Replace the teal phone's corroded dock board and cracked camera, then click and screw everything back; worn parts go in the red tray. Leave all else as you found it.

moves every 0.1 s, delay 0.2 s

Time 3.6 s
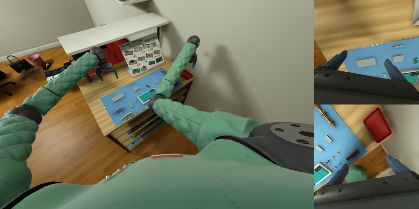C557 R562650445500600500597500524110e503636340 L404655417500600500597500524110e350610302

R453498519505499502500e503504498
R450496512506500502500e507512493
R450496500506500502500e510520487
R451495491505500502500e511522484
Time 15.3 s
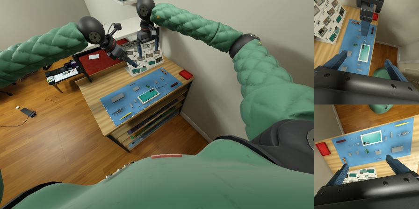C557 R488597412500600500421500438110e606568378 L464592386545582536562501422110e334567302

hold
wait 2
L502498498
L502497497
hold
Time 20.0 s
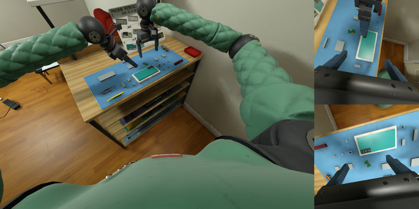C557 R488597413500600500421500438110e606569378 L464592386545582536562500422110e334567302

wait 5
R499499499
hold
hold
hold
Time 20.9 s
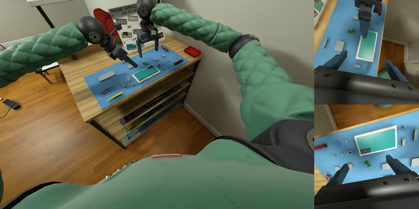C557 R488597413500600500421500438110e606569378 L464592386545582536562500422110e334567302

R501503498500500500460e498499501 L500495499
R501508498500500500460e501499500 L501493499500501500477
R501511499500500500460e499503500 L503498500
R501513499500500500460 L506506503501500499500
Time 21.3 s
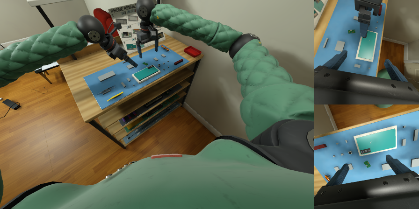C557 R488598412500600500421500438110e606568378 L464591386545582536562500422110e334567302

R501515499500500500473 L511519506502500497500
R501515499 L515531509503500496500
R501514499 L518539512504500496500
R501514498 L520542512504500496500
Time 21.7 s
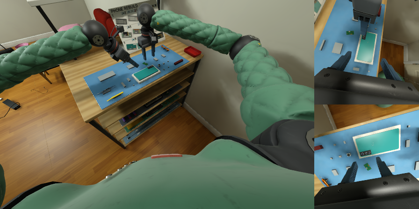C557 R488604412500600499422500438055e607570378 L468596388547580537562500421087e335570304

R501513498 L518537510503500496500e513529506
R501514498 L514531507503499496500e511523504
R501514499 L508523504
R501514499 L503517500
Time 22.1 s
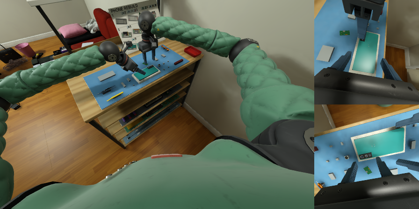C557 R488611412500600499422500438055e608573377 L475613393552575540562500421087e339582306

R501513499 L500510499
R501512498 L500506499
R501509498 L500502499
R501505499
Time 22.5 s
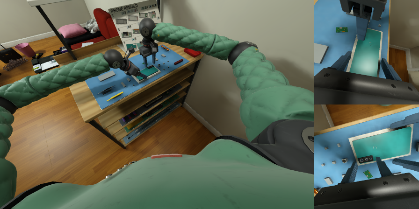C557 R489618412500600500422500438055e608576376 L477620394553574542562500422087e341587305

R500501499
hold
R500499499
hold
hold
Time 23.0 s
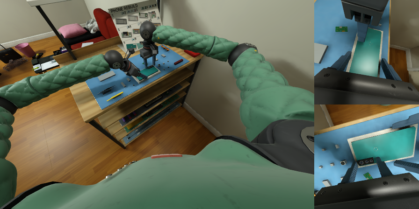C557 R489620412500600500422500438055e609578375 L477621394553574542562500422087e341588305

hold
hold
L500499500
hold
L500498499
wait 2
L500499499500500500496
hold
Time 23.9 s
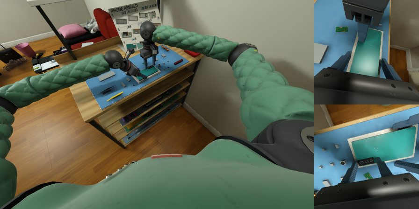C557 R489620412500600500422500438055e609578375 L476621394553574542562500422087e341588305

hold
L500499499500500500496
hold
L500498499500500500496
hold
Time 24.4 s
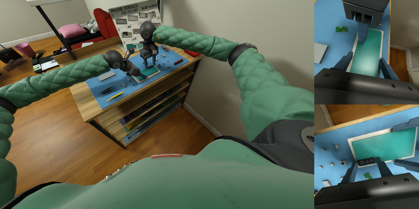C557 R489620412500600500422500438055e609578375 L476621394553574541562500422079e341588305

L500499499500500500496
hold
L500499499500500500496
hold
L500501499500500500505
L500503499
L500505499
L500506499
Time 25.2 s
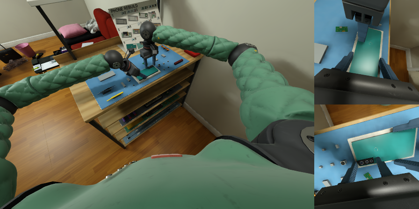C557 R489620412500600500422500438055e609578375 L476621394553574541562500422075e341588305

hold
hold
L500506499499500501500
hold
hold
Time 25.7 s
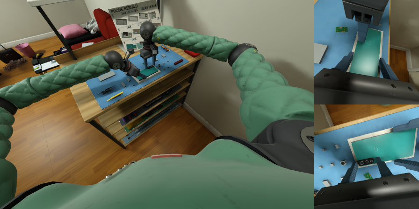C557 R489620412500600500422500438055e609578376 L476621395553574542562500422075e341589305

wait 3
R500500500
R500502500
R500502500
R500501499
R500501499
hold
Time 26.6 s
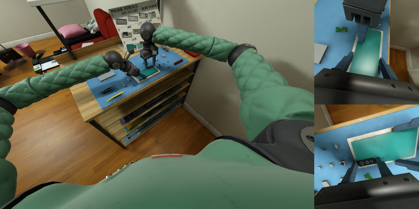C557 R489621413500600500422500438055e608578376 L476621395553573542562500422075e341589305

hold
R500500499501500500479
hold
hold
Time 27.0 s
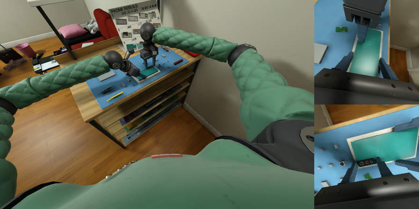C557 R489622413500600500422500438055e608579376 L476621395553573542562500422075e341589305

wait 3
R500499499
R500498499
R500497499
R500495499
R500496499
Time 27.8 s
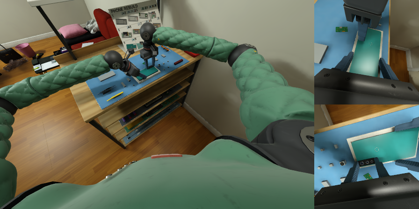C557 R489621413500600500422500438045e609578376 L476621395553574542562500421075e341589305

R500496499
R500496499
R500496500
hold
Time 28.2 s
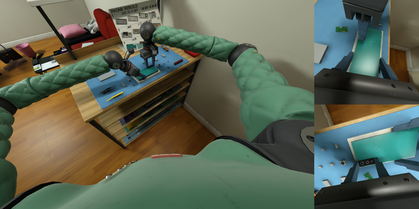C557 R489620412500600500422500438045e609578376 L476621395553574542562500422075e341589305

hold
hold
R500499499500500500507
hold
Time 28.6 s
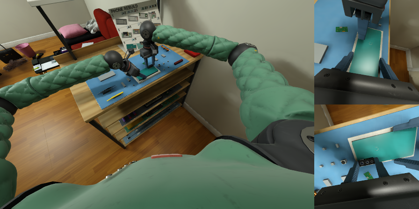C557 R489620413500600500422500438045e609578376 L476621395553574542562500422075e341589305

hold
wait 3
R501494499
R502490501
R507491507
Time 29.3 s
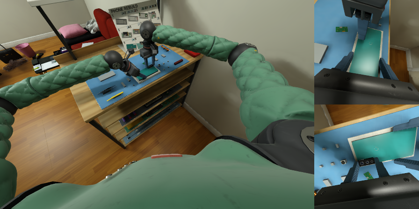C557 R489619413500600500422500438045e609578376 L476621395553574542562500422075e341589305

R513495515
R522497526
R529498535
R532499537
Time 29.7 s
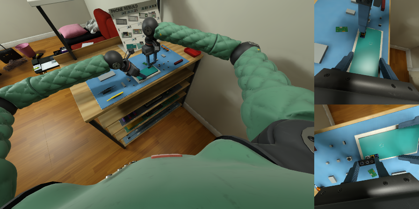C557 R493617417500600500422500438045e610576376 L476621395553574542562500422075e341589305

R531500536
R523502527
R516505519
R509513510
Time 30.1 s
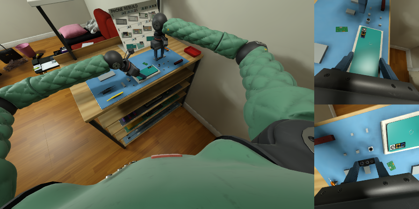C557 R506617433500600500422500438045e616574373 L476621394553574542562500422075e340589305

R503519504
R501519500
R500513499
R500507499
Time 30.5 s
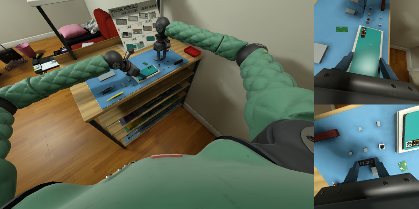C557 R509624437500600500422500438045e617576372 L476621394553574542562500422075e340589305

R499505499
hold
hold
R500500499500500500513
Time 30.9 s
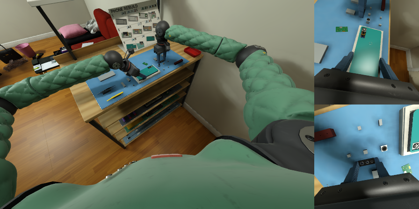C557 R509627437500600500422500438045e617578372 L476621395553574542562500422075e340588305

hold
hold
hold
hold
hold
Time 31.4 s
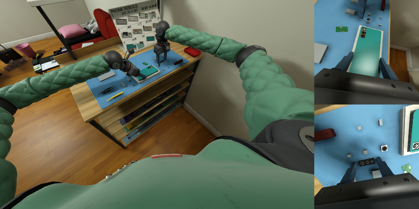C557 R509627437500600500422500438058e617578372 L476621395553574542562500422075e340589305

R499493499
R499486499
R499476499500499500500
R499472498500498501517
R497476496501496503500
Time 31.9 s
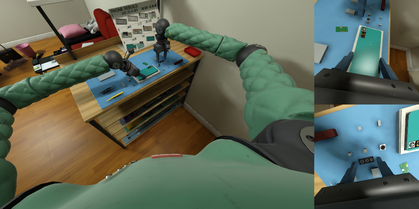C557 R509624437500600500422500438058e617577372 L476621394553574542562500422075e340588305

R495485494501494504500
R493493491501490506500e502501499
R490497488501487508500
R489498486501486510500
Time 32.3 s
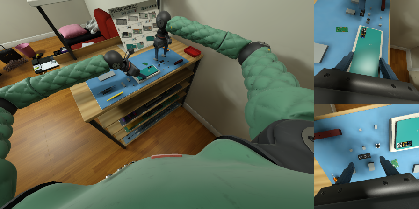C557 R507615436495600501427497432075e618574372 L476621395553574542562500422075e340588305

R489498486501485511500
R489499486501484510500
R488499485501484510500
R488499485501485510500
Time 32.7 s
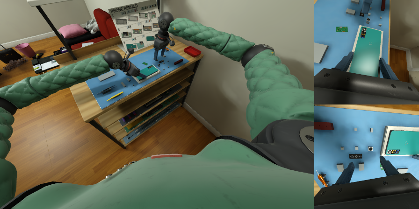C557 R503615430481598500444489418075e623576370 L476621395553574542562500422075e340588305

R489498486501485510500
R489498485501485511500
R489498485501485511500
R489499485501485510500
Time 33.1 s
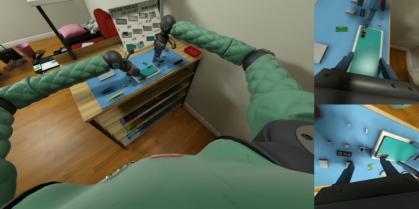C557 R498615424467594495467484407075e626580367 L476621395553574542562500422075e340588305

R489498485501484510500
R489498485501485510500
R489498484501485510500
R489498484501485510500
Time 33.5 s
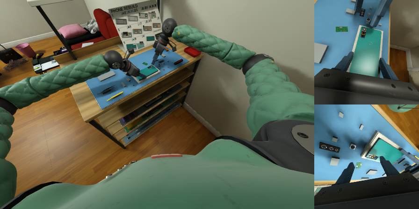C557 R493615418455588488493482402075e627585365 L476621395553574542562500422075e340588305

R490498485500485510500
R490497485501485510500
R489498484501484510500
R490498484501484510500
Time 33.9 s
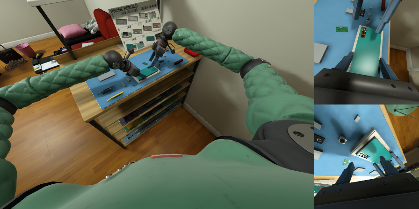C557 R489614412446581477517484403075e627590363 L476621395553574542562500422075e340588305

R490499484501485510500
R491498484501485510500
R491497485501485510500
R492498486500487509500
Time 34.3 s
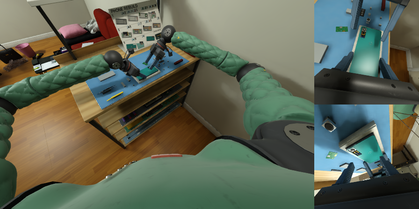C557 R485614405441573465541491409075e625596362 L476621395553574542562500422075e340588305

R493498488500489507500e489509502
R495500490501491506500e491506502
R496502493501494504500
R498508496500497502500
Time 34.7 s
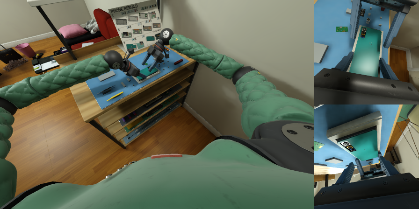C557 R482614400440566455559498419075e622600362 L476621395553574542562500422075e340589305

R499511497500498501500
R500510498
R500506499
hold
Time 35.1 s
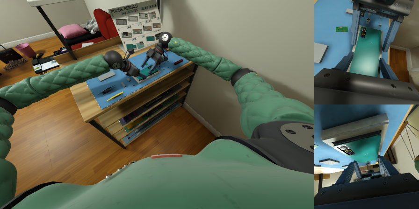C557 R481618398440564452563500422075e621603362 L476621395553574542562500422075e340589305

hold
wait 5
R499500499
R498502498
R499502498
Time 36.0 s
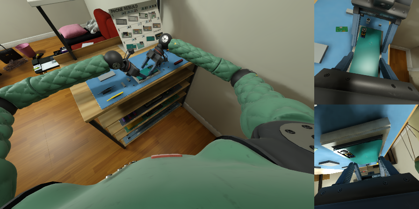C557 R481619398440564452563500422075e621604361 L476621395553574542562500422075e340589305

R500502499
hold
R500503499
hold
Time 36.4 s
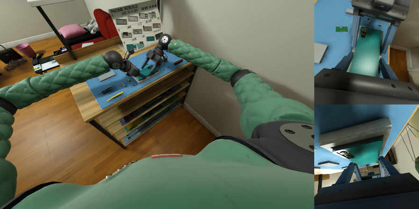C557 R481620398440564452563501422075e621604361 L476621395553574542562500422075e340589305

hold
hold
R499500499
R499498499
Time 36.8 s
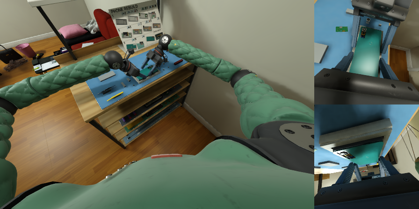C557 R481620398439564452563501422075e621604361 L476621395553574542562500422075e340589305

hold
R500497499
L501506500
hold
